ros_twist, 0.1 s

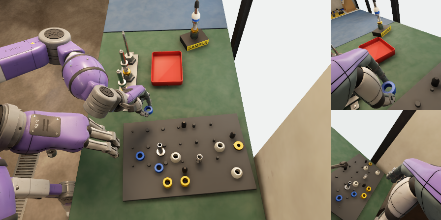R 417 -46 381, 0 0 -100, 100 0 0, 96, tips 15 -12 123, 21 106 124, 4 106 125, -13 107 122. L 547 187 98, 32 -14 -94, -41 -91 0, 13, tips 15 -27 124, 15 -66 126, 6 -44 66, -10 -41 58. Base. Camera 559 -249 806, 6 51 -86, 98 -18 -4

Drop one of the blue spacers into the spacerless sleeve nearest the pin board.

right_twist: {linear: {x: 0.000, y: 0.000, z: 0.000}, angular: {x: 0.00, y: 0.00, z: 0.00}}
right_gripper: {position: 0.096}
right_thumb: {thumb_x: 0.000, thumb_y: 0.000, thumb_z: 0.000}
right_index: {index_x: 0.000, index_y: 0.000, index_z: 0.000}
right_middle: {middle_x: 0.000, middle_y: 0.000, middle_z: 0.000}
right_ring: {ring_x: 0.000, ring_y: 0.000, ring_z: 0.000}
left_twist: {linear: {x: -0.090, y: 0.121, z: 0.175}, angular: {x: 0.01, y: 0.02, z: 0.07}}
left_gripper: {position: 0.000}
left_thumb: {thumb_x: 0.000, thumb_y: 0.000, thumb_z: 0.000}
left_index: {index_x: 0.000, index_y: 0.000, index_z: 0.000}
left_middle: {middle_x: 0.000, middle_y: 0.000, middle_z: 0.000}
left_ring: {ring_x: 0.000, ring_y: 0.000, ring_z: 0.000}
cmd_vel: {linear: {x: 0.000, y: 0.000}, angular: {z: 0.00}}
